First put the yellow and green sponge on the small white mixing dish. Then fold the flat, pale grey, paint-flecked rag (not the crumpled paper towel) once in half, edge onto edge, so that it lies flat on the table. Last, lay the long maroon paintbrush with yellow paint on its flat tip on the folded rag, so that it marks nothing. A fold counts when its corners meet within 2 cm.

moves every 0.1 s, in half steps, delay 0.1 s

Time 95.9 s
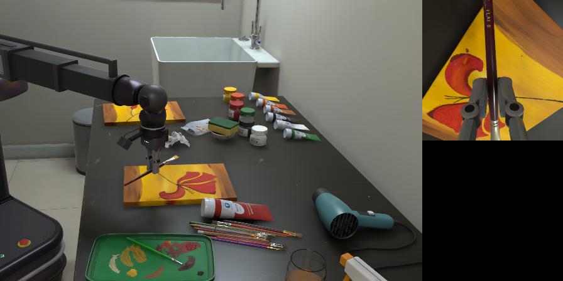C524 R470640528500600500425500566009e448591542

R515500604501510498500
R516500602501510498500
R515500604500510500500
R515500604502510501500
R513500603502512501500
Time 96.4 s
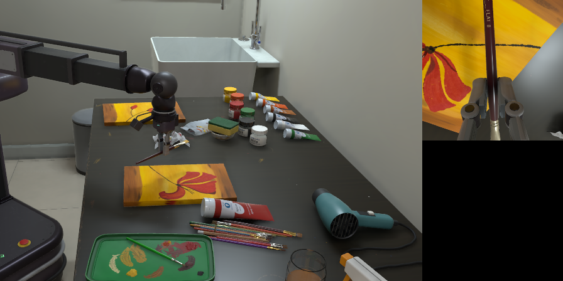C524 R474640557500600500432500574009e451591567

R515500604500512500500
R516500602501510498500
R516500602501510498500
R516500602502510501500
R515500604502512501500
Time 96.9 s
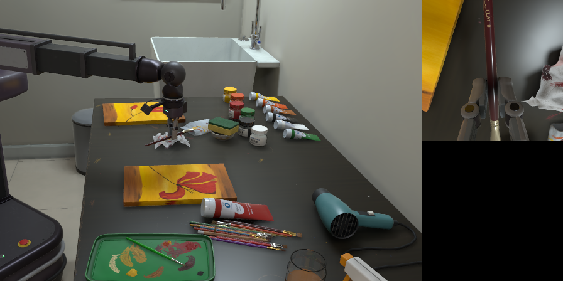C524 R478640585500600500440500580009e454591592

R514500601500512500500
R514500601500510500500
R515500604501510498500
R515500604503510499500
R515500604502510501500
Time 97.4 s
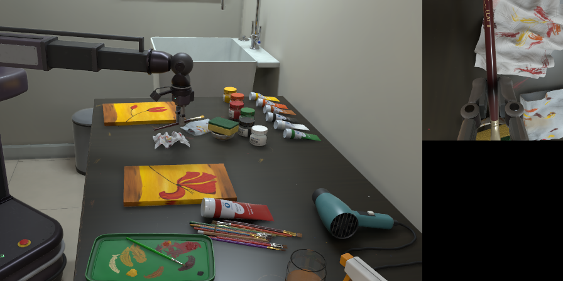C524 R482640613500600500449500586009e457591617

R516500602500512500500
R515500599500512500500
R514500592502510501500
R511500580502508501500
R508500555
